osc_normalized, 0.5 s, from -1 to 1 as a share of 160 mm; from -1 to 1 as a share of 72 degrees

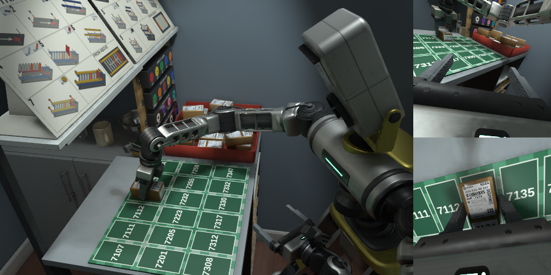R 578 -318 35, 22 -11 -97, -43 -90 0, 62. L 243 -37 78, 33 -94 0, -94 -33 0, 110. Base. Camera 546 568 783, -17 -82 -54, -97 23 -5

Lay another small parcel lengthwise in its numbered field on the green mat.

[-0.010, -0.014, 0.196, 0.005, -0.003, 0.000, -0.25, 0.000, 0.000, 0.000, 0.000, 0.000, 0.000, -1.00, 0.000, 0.000, 0.000]
